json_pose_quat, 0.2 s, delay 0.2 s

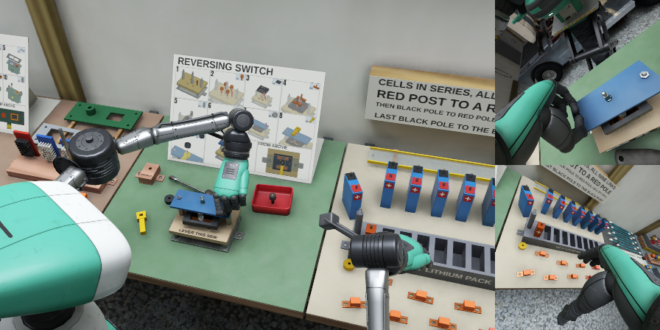R 534 -309 1069, 0 0 -100, 100 0 0, 96, tips 15 -12 123, 21 106 124, 4 106 125, -13 107 122, -28 104 102. L 529 119 947, 1 0 -100, 89 46 1, 0, tips 19 -36 107, 19 -56 108, 7 -45 62, -10 -43 56, -22 -42 51. Base. Camera -41 -550 1926, 50 52 -69, 68 -73 -5
{"right": {"position": [0.534, -0.309, 1.069], "rotation": [0.000, 0.707, 0.707, 0.000], "gripper": 0.096, "thumb": [0.015, -0.012, 0.123], "index": [0.021, 0.106, 0.124], "middle": [0.004, 0.106, 0.125], "ring": [-0.013, 0.107, 0.122], "little": [-0.028, 0.104, 0.102]}, "left": {"position": [0.529, 0.119, 0.947], "rotation": [0.005, 0.520, 0.854, 0.004], "gripper": 0.000, "thumb": [0.019, -0.036, 0.107], "index": [0.019, -0.056, 0.108], "middle": [0.007, -0.045, 0.062], "ring": [-0.010, -0.043, 0.056], "little": [-0.022, -0.042, 0.051]}, "base": [0.000, 0.000, 0.000]}

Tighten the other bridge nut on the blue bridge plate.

{"right": {"position": [0.535, -0.308, 1.069]}, "left": {"position": [0.528, 0.121, 0.948], "rotation": [0.001, 0.759, 0.652, 0.005], "thumb": [0.017, -0.042, 0.104], "index": [0.020, -0.050, 0.105]}}
